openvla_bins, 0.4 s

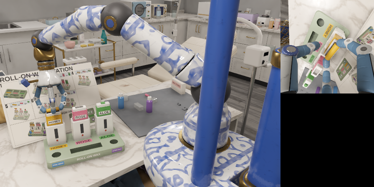R -329 57 958, 8 98 20, -39 -16 91, 45, tips 0 -27 145, 29 14 146, -28 14 146. Base. Camera 622, 1 -92 -39

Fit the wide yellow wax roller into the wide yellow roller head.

128 128 128 128 128 128 92 128 120 129 135 132 129 120 132 130 128 128 128
